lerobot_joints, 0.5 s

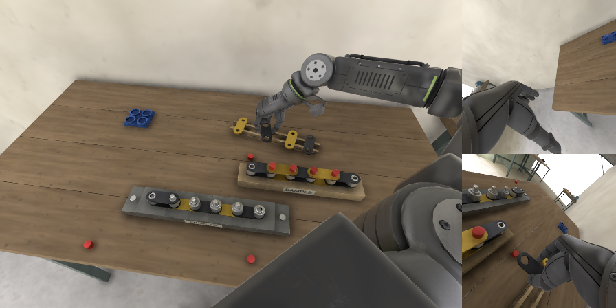R joints 96 90 -106 109 112 -51 -45, 428 -361 82, 0 -1 -100, 58 81 0, 13, tips 13 21 104, 13 57 105, 5 37 54, -8 33 49, -18 33 44. L joints 144 81 -119 107 89 -78 26, 475 400 302, 0 0 -100, -100 0 0, 81, tips 13 10 103, 18 -89 104, 3 -90 105, -11 -90 102, -24 -88 86. Torso joints 678. Base. Head -33 51. Camera 116 -41 522, 52 -34 -78, -54 -84 0
{"right_j1.pos": 95.6, "right_j2.pos": 89.6, "right_j3.pos": -106.3, "right_j4.pos": 109.4, "right_j5.pos": 111.8, "right_j6.pos": -50.7, "right_j7.pos": -45.4, "right_grip.pos": 17, "right_thumb_x.pos": 12.7, "right_thumb_y.pos": 21.2, "right_thumb_z.pos": 104.4, "right_index_x.pos": 12.8, "right_index_y.pos": 57.3, "right_index_z.pos": 105.4, "right_middle_x.pos": 5.3, "right_middle_y.pos": 37.0, "right_middle_z.pos": 54.3, "right_ring_x.pos": -8.3, "right_ring_y.pos": 33.4, "right_ring_z.pos": 49.2, "right_little_x.pos": -17.6, "right_little_y.pos": 32.8, "right_little_z.pos": 44.4, "left_j1.pos": 144.2, "left_j2.pos": 81.1, "left_j3.pos": -119.2, "left_j4.pos": 107.2, "left_j5.pos": 88.9, "left_j6.pos": -77.6, "left_j7.pos": 25.5, "left_grip.pos": 100, "left_thumb_x.pos": 12.6, "left_thumb_y.pos": 10.4, "left_thumb_z.pos": 103.3, "left_index_x.pos": 17.7, "left_index_y.pos": -89.0, "left_index_z.pos": 104.3, "left_middle_x.pos": 3.4, "left_middle_y.pos": -89.5, "left_middle_z.pos": 105.2, "left_ring_x.pos": -10.5, "left_ring_y.pos": -90.1, "left_ring_z.pos": 102.1, "left_little_x.pos": -23.7, "left_little_y.pos": -87.9, "left_little_z.pos": 85.7, "t1.pos": 677.7, "forward.pos": 0.0, "left.pos": 0.0, "turn_left.pos": 0.0, "pan.pos": -32.9, "tilt.pos": 51.3}

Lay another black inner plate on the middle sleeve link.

{"right_j1.pos": 102.1, "right_j2.pos": 79.3, "right_j3.pos": -110.6, "right_j4.pos": 114.6, "right_j5.pos": 122.2, "right_j6.pos": -61.9, "right_j7.pos": -66.2, "right_grip.pos": 0, "right_thumb_x.pos": 13.5, "right_thumb_y.pos": 30.4, "right_thumb_z.pos": 102.5, "right_index_x.pos": 13.9, "right_index_y.pos": 48.1, "right_index_z.pos": 103.3, "right_middle_x.pos": 5.3, "right_middle_y.pos": 38.0, "right_middle_z.pos": 52.7, "right_ring_x.pos": -8.5, "right_ring_y.pos": 34.4, "right_ring_z.pos": 47.8, "right_little_x.pos": -18.0, "right_little_y.pos": 34.7, "right_little_z.pos": 42.9, "left_j1.pos": 142.3, "left_j2.pos": 81.4, "left_j3.pos": -117.3, "left_j4.pos": 107.4, "left_j5.pos": 88.6, "left_j6.pos": -77.8, "left_j7.pos": 25.6, "left_grip.pos": 100, "left_thumb_x.pos": 12.6, "left_thumb_y.pos": 10.4, "left_thumb_z.pos": 103.3, "left_index_x.pos": 17.7, "left_index_y.pos": -89.0, "left_index_z.pos": 104.3, "left_middle_x.pos": 3.4, "left_middle_y.pos": -89.5, "left_middle_z.pos": 105.2, "left_ring_x.pos": -10.5, "left_ring_y.pos": -90.1, "left_ring_z.pos": 102.1, "left_little_x.pos": -23.7, "left_little_y.pos": -87.9, "left_little_z.pos": 85.7, "t1.pos": 679.0, "forward.pos": -0.1, "left.pos": 0.1, "turn_left.pos": 0.0, "pan.pos": -32.8, "tilt.pos": 51.3}
